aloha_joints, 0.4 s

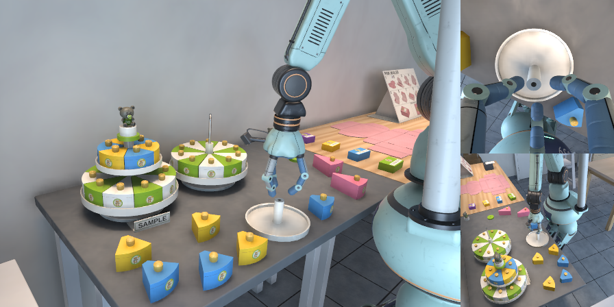R joints -38 18 137 -16 19 138, 239 203 96, 0 0 -100, 9 -100 0, 40, tips 0 -28 146, 24 14 146, -24 14 146. Torso joints 273. Base. Camera -232 819 455, 68 -65 -34, -67 -74 5
[-0.661, 0.315, 2.396, -0.278, 0.331, 2.405, 0.28, 0.000, -0.028, 0.146, 0.024, 0.014, 0.146, -0.024, 0.014, 0.146, 0.273, 0.000, 0.000, 0.000]

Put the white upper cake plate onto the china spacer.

[-0.669, 0.317, 2.403, -0.267, 0.326, 2.413, 0.28, 0.000, -0.028, 0.146, 0.024, 0.014, 0.146, -0.024, 0.014, 0.146, 0.273, 0.000, 0.000, 0.000]
